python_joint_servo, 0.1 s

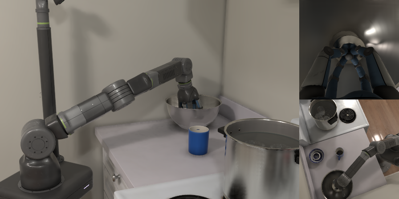R joints -42 64 65 36 120 -81 -100, 382 626 56, 15 25 -96, 99 -10 12, 17, tips 0 -16 145, 16 0 145, 0 17 145, -17 0 144. Camera 902 -965 603, -40 87 -27, 91 42 0
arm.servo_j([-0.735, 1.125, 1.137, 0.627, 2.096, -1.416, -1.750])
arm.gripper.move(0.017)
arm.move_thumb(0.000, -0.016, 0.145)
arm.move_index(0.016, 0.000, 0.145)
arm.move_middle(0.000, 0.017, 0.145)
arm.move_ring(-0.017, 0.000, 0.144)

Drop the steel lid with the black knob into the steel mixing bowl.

arm.servo_j([-0.735, 1.124, 1.137, 0.626, 2.096, -1.417, -1.751])
arm.gripper.move(0.002)
arm.move_thumb(0.000, -0.009, 0.142)
arm.move_index(0.007, -0.001, 0.141)
arm.move_middle(0.002, 0.008, 0.140)
arm.move_ring(-0.008, 0.000, 0.141)
